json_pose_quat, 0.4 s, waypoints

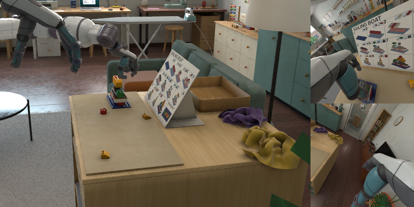R 632 -366 486, -1 -1 -100, 100 0 -1, 119, tips 21 -14 152, 30 130 154, 6 130 155. L 753 597 164, 1 0 -100, -56 -83 0, 22, tips 24 -28 133, 25 -88 136, 9 -54 92. Base. Camera 909 -1314 736, -1 94 -35, 100 2 2
{"right": {"position": [0.632, -0.366, 0.486], "rotation": [0.001, -0.706, -0.709, 0.005], "gripper": 0.119, "thumb": [0.021, -0.014, 0.152], "index": [0.030, 0.130, 0.154], "middle": [0.006, 0.130, 0.155]}, "left": {"position": [0.753, 0.597, 0.164], "rotation": [0.000, -0.957, 0.291, -0.006], "gripper": 0.022, "thumb": [0.024, -0.028, 0.133], "index": [0.025, -0.088, 0.136], "middle": [0.009, -0.054, 0.092]}, "base": [0.000, 0.000, 0.000]}

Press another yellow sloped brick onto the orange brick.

{"right": {"rotation": [0.002, -0.705, -0.709, 0.005]}, "left": {"position": [0.800, 0.529, 0.159], "rotation": [0.004, -0.999, 0.041, 0.002], "thumb": [0.025, -0.028, 0.134], "index": [0.025, -0.088, 0.135]}}
